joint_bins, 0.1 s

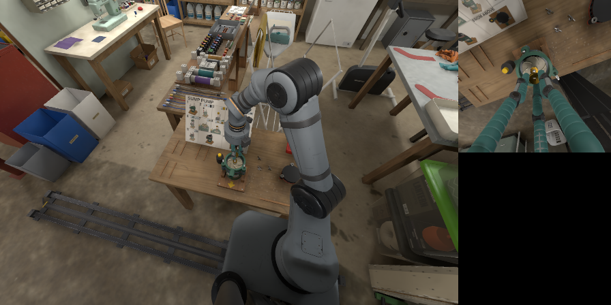R joints 2 -54 32 112 -11 42 -158, 432 264 233, 0 -1 -100, 33 -94 1, 24. Torso joints 914. Base. Head 15 57. Camera 7 187 914, 52 14 -84, 25 -97 0

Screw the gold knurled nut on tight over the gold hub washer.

128 127 133 129 130 121 131 0 128 128 128 128 128 128
